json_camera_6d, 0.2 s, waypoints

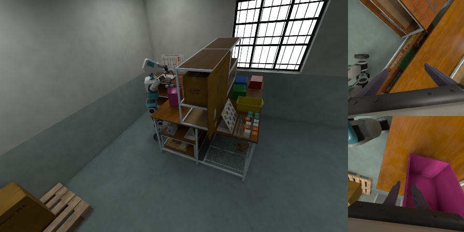R -75 -362 2473, 2 100 2, 98 -1 -19, 40. L -60 -764 2915, 44 71 55, 85 -52 0, 128. Base. Camera 2210, -11 -81 -58
{"right": {"position": [-0.075, -0.362, 2.473], "rotation": [0.189, -0.019, 0.982, 0.982, -0.014, -0.190], "gripper": 0.040}, "left": {"position": [-0.060, -0.764, 2.915], "rotation": [-0.285, -0.469, 0.836, 0.851, -0.524, -0.004], "gripper": 0.128}, "base": [0.000, 0.000, 0.000]}

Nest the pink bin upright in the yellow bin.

{"right": {"position": [-0.074, -0.357, 2.473], "rotation": [0.189, -0.020, 0.982, 0.982, -0.014, -0.189], "gripper": 0.040}, "left": {"position": [-0.060, -0.764, 2.915], "rotation": [-0.286, -0.470, 0.835, 0.851, -0.524, -0.004], "gripper": 0.128}, "base": [0.000, 0.000, 0.000]}
